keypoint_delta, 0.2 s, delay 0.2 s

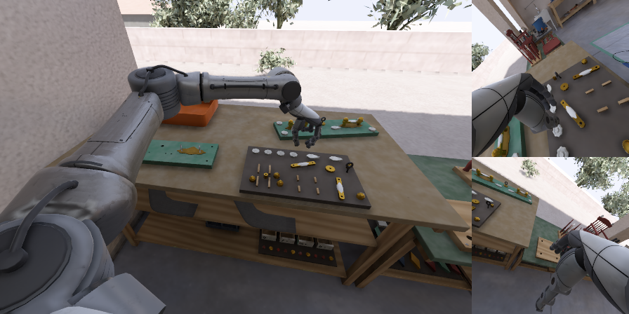R 612 229 82, 0 100 0, 49 0 87, 104, tips 9 -10 133, 25 112 135, 7 113 135, -11 113 131. L 238 379 551, 0 100 0, -100 0 3, 22, tips 15 -32 134, 25 -69 136, 7 -70 135, -11 -43 71. Base. Head 29 39. Camera 483, 0 63 78, 100 0 0

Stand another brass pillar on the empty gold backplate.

R500500500500500500501500500 L602501487496499501505499502t500500500i500500500m500500500r500500499 B500500500 E499500
